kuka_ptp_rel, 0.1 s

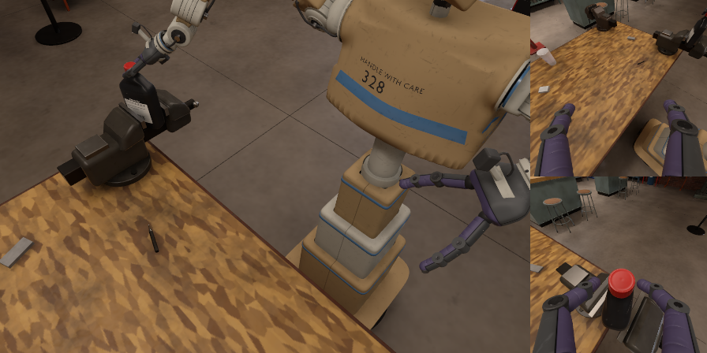R joints -31 133 -7 102 -41 -27 -87, 420 -689 346, 43 -68 -60, -85 -53 0, 53, tips 0 -35 146, 0 35 147. L joints 114 60 -74 114 -70 17 -160, 438 222 498, 48 -55 -68, -75 -67 1, 126, tips 0 75 146, 0 -74 147. Torso joints 672. Camera 817 264 962, -46 -45 -77, -70 72 0

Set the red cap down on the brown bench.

R: PTP_REL {A1 -3.43, A2 0.40, A3 5.03, A4 -2.91, A5 -5.85, A6 1.47, A7 3.79}
R: GRIP(53.9)
L: PTP_REL {A1 0.11, A2 -0.03, A3 0.03, A4 -0.07, A5 -0.09, A6 0.08, A7 0.01}
